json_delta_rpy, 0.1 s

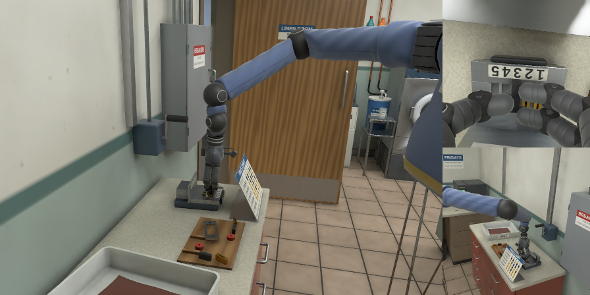R 678 -555 80, 3 -8 -100, 14 99 -7, 4, tips 0 -14 159, 15 12 160, -15 12 161. Camera 676 746 650, -2 -95 -30, -100 1 3

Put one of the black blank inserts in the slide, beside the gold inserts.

{"arm": {"grip": 0.00}}
